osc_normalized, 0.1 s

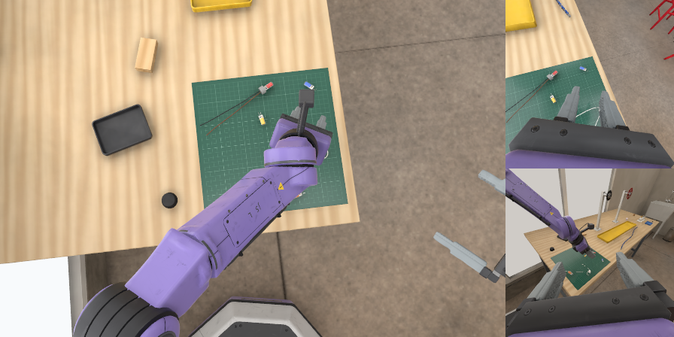R 506 -249 329, 55 76 -34, 83 -49 26, 94. L 679 -46 114, 59 -20 -79, -31 -95 1, 38. Camera 439 46 997, 16 1 -99, 7 -100 0

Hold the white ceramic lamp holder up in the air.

[0.000, 0.000, 0.000, 0.000, 0.000, 0.000, -1.00, -0.040, -0.073, -0.118, 0.025, 0.052, -0.090, 0.19]
